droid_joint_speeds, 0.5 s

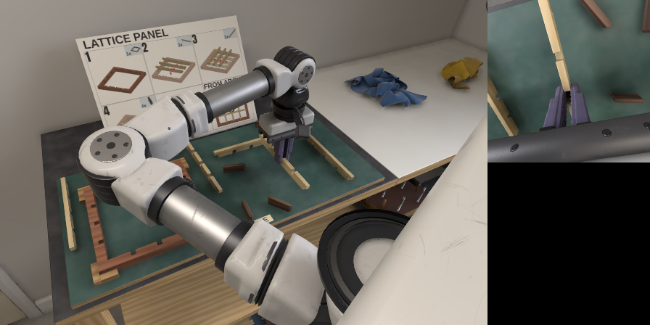R joints -18 97 81 117 79 95 99, 561 -280 68, 0 0 -100, 33 94 0, 8. Torso joints 583. Camera 233 204 567, 51 -55 -67, -72 -69 2

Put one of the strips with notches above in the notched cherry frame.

[-0.36, 0.04, -0.08, 0.14, -0.08, 0.02, -0.40, 1.00, 0.000]
